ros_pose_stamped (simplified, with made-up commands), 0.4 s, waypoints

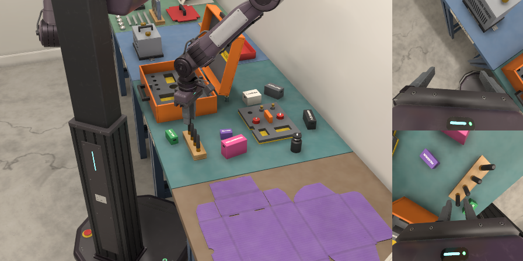R 49 -263 887, 0 0 -100, -100 9 0, 28. L 338 336 969, 34 0 -94, 0 -100 0, 110. Base. Camera -1229 -908 1817, 74 36 -57, 42 -91 -3
right_pose: {position: {x: 0.0489, y: -0.2629, z: 0.8866}, orientation: {x: 0.675, y: -0.738, z: 0.001, w: 0.001}}
right_gripper: {position: 0.0283}
left_pose: {position: {x: 0.3377, y: 0.3362, z: 0.9695}, orientation: {x: 0.985, y: -0.001, z: 0.172, w: 0.001}}
left_gripper: {position: 0.1100}
base: {forward: 0.0000, left: 0.0000, turn_left: 0.000}

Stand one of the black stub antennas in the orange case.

right_pose: {position: {x: 0.0487, y: -0.2630, z: 0.8545}, orientation: {x: 0.675, y: -0.738, z: 0.001, w: 0.000}}
left_pose: {position: {x: 0.3377, y: 0.3361, z: 0.9695}, orientation: {x: 0.985, y: -0.001, z: 0.172, w: 0.001}}
base: {forward: -0.0001, left: 0.0000, turn_left: 0.000}
